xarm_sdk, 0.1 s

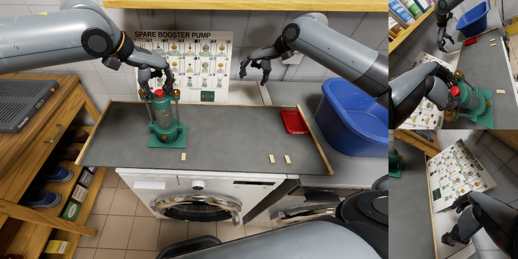R 623 -355 165, 0 -1 -100, 81 58 -1, 67, tips 16 5 124, 27 88 125, 6 89 125, -13 41 67. L 526 4 237, -1 0 -100, -38 92 0, 32, tips 17 -22 124, 26 -70 125, 6 -70 125, -13 -40 63. Base. Head -12 52. Camera 124 -16 546, 61 -13 -78, -21 -98 0
right.set_servo_cartesian([623.4, -355.2, 165.3, -179.6, 0.2, 125.4])
right.set_gripper_position(597)
right.move_thumb(16.5, 4.6, 123.5)
right.move_index(27.4, 88.5, 125.2)
right.move_middle(5.6, 88.5, 124.7)
right.move_ring(-13.1, 40.5, 66.8)
left.set_servo_cartesian([525.6, 3.8, 237.0, 180.0, -0.6, -157.4])
left.set_gripper_position(280)
left.move_thumb(16.6, -22.1, 124.1)
left.move_index(25.7, -70.3, 124.7)
left.move_middle(5.6, -70.2, 125.0)
left.move_ring(-13.2, -40.0, 63.5)
base.move(0.0, 0.0, 0.0)
head.move(-12.0, 51.6)

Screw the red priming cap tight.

right.set_gripper_position(603)
right.move_thumb(16.6, 4.0, 123.5)
right.move_index(27.7, 88.9, 125.2)
right.move_middle(5.6, 88.7, 124.7)
right.move_ring(-13.2, 40.3, 66.4)
left.set_servo_cartesian([525.6, 3.9, 236.9, 179.9, -0.6, -157.4])
left.set_gripper_position(278)
left.move_thumb(17.2, -22.6, 124.1)
left.move_index(25.3, -69.7, 124.7)
left.move_middle(5.6, -70.4, 124.9)
left.move_ring(-13.2, -40.2, 66.2)
